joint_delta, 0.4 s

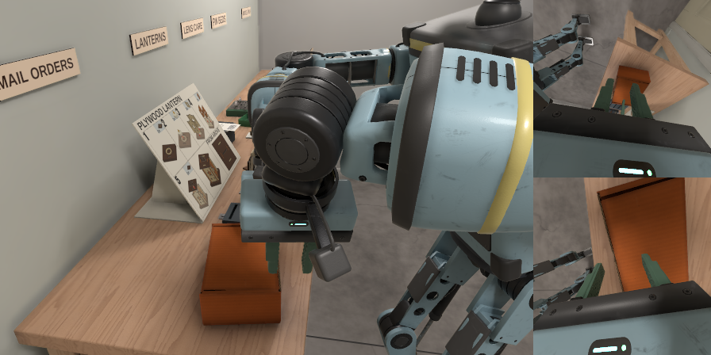R joints 103 11 -96 87 -92 68 -7, 477 57 113, 6 25 -96, 99 -12 4, 66. L joints 131 58 -112 92 -59 81 -67, 489 318 253, -2 -33 -94, 99 -12 2, 30. Torso joints 486. Base. Camera 564 674 549, -12 -89 -45, -99 14 -1

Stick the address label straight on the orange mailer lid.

R593636497704451529575500 L496499498499500498499500 T501 B500500500
